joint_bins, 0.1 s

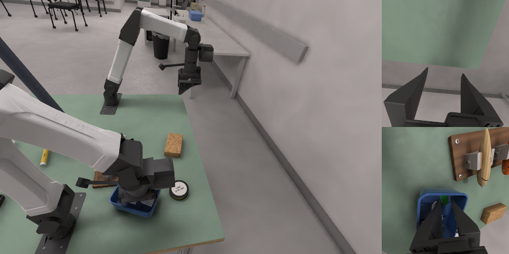R joints 6 -12 140 48 67 1, 219 -217 26, 2 39 -92, -10 92 39, 24. L joints 1 23 79 76 89 1, 398 292 109, 3 -2 -100, 0 100 -2, 75. Camera 325 -536 567, 14 75 -64, 99 -9 11

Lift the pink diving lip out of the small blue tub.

128 127 128 130 128 127 81 128 128 128 128 128 128 255
